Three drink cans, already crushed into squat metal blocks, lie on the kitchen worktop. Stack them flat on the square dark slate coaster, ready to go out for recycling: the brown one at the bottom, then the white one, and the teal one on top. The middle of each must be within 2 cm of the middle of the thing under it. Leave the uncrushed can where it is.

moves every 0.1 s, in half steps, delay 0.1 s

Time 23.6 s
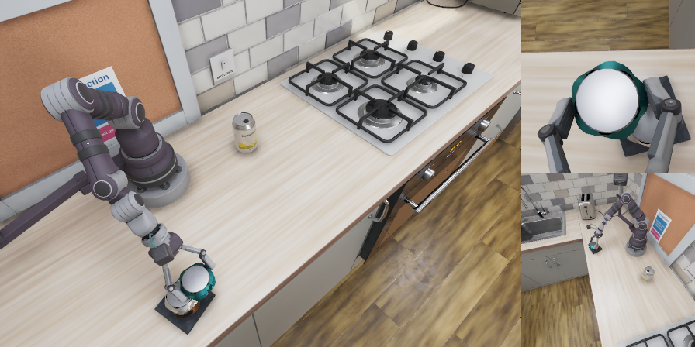C551 R459643303547581464438500421064e420571350

R449520488
R457526489
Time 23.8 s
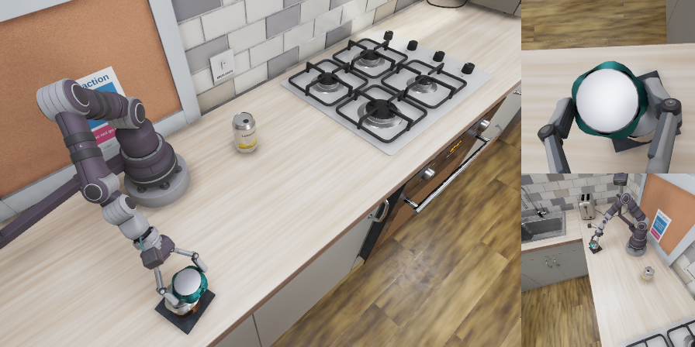C551 R455644302546581463437500422064e418571349

R471530492500502500500
R480528496
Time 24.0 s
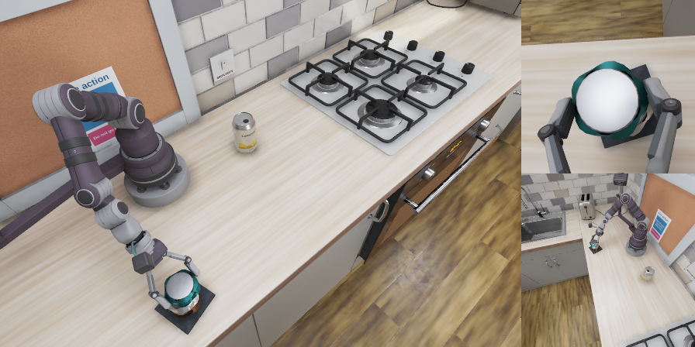C551 R452646302546581463437500423064e417573348

R490522499500502500500
R496516500500502500528
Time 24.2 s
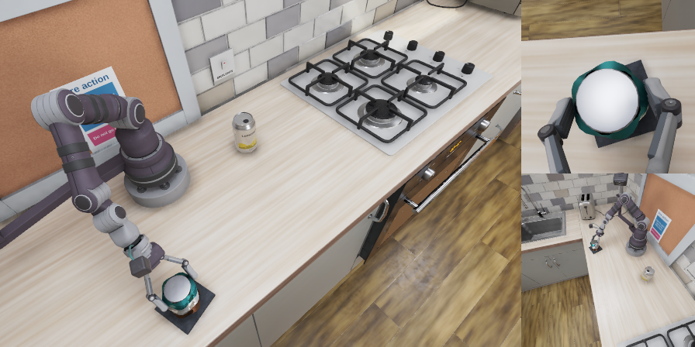C551 R451649301546581462436500423064e416574347

hold
hold
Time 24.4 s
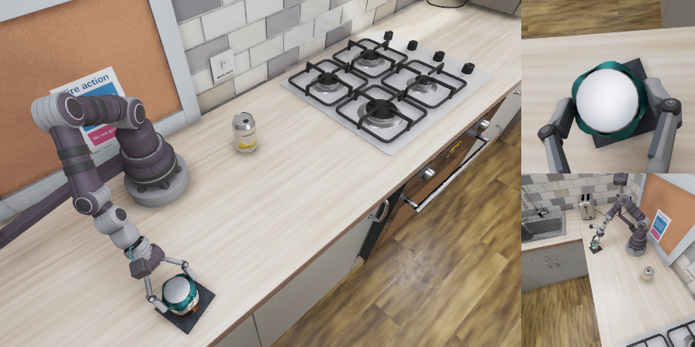C551 R450649301545581462436500423064e416574347

hold
hold
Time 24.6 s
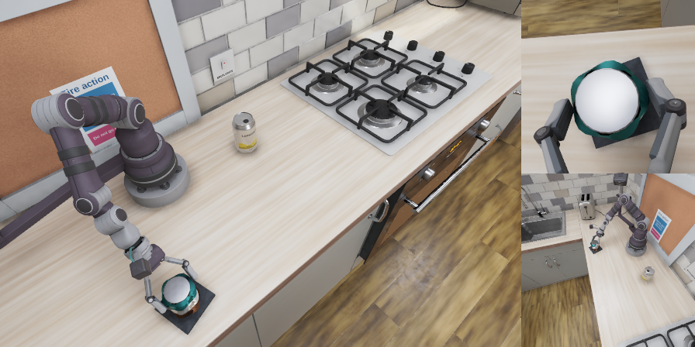C551 R450650301545581462436500423076e416575346

hold
hold
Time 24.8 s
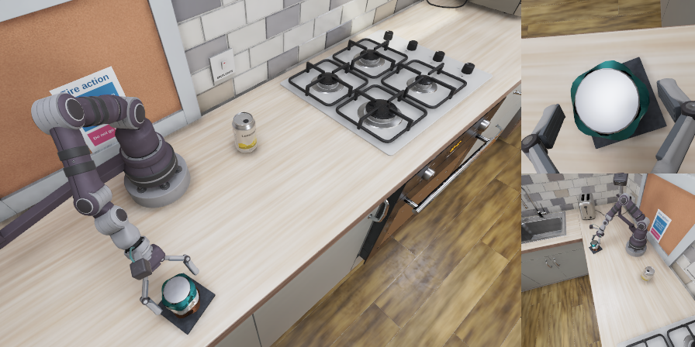C551 R450650301545581462436500423088e416575346

hold
hold
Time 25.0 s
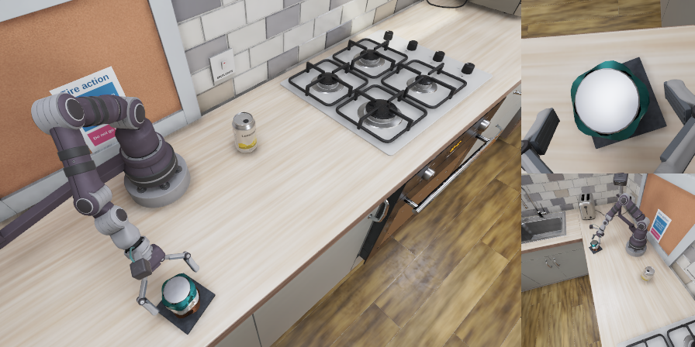C551 R450650301545581462436500423092e416575346

hold
R498490502
R493476505
R484450512
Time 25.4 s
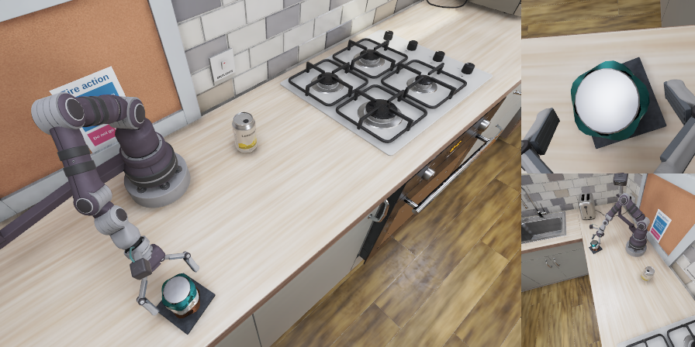C551 R450649301545581462436500423092e416574347

R473430521
R464420528
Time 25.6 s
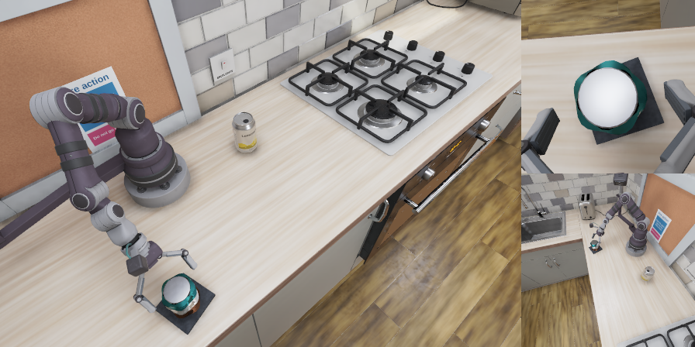C551 R449646302545581462436500423092e416572349

R462424532e504450565
R466442528e510462554
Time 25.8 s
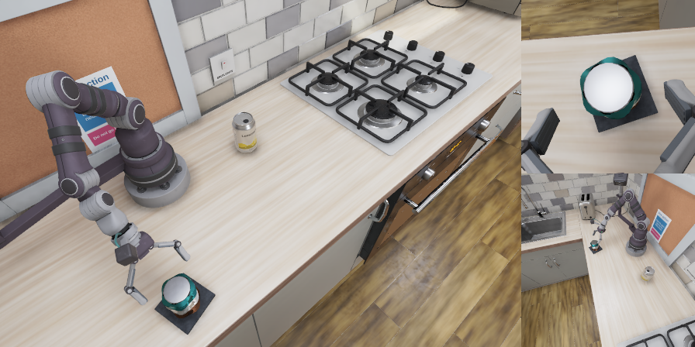C551 R447639304545581462436500423092e415568354

R475460523
R486478512
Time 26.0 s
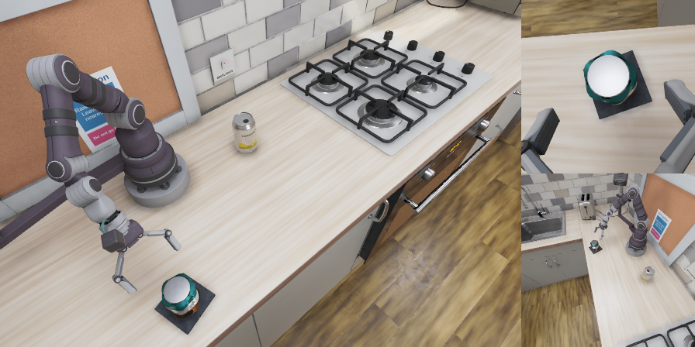C551 R444634307545581462436500423092e415564359

R493490507
R498496502
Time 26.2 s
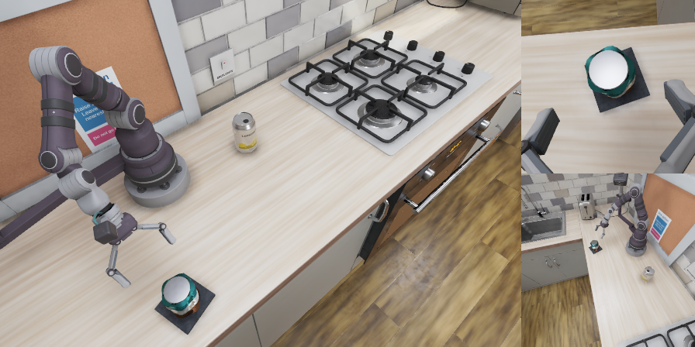C551 R442631308545581462436500423092e416562361

hold
hold
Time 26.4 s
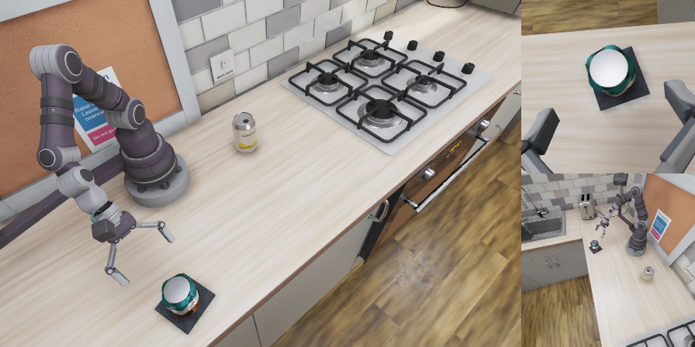C551 R442631309545581462436500423092e416562362

hold
hold
